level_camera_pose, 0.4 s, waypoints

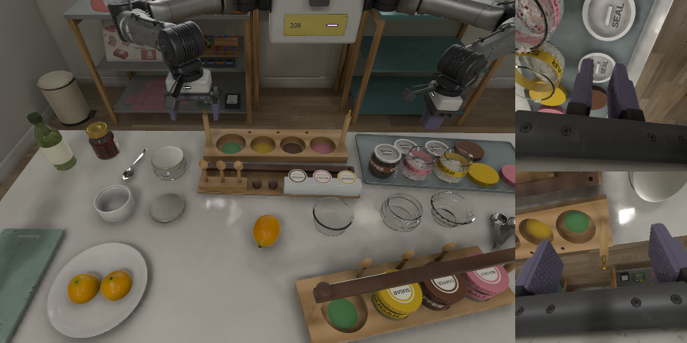R -158 453 616, 0 100 0, -100 0 1, 94. L 483 532 674, 0 100 0, 9 0 100, 19. Base. Camera 646, 0 74 68, 100 1 0
R460613404500600500400500501094 L621633419500600500509500600019 B500500500

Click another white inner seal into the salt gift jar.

L614647420500600501508499600019
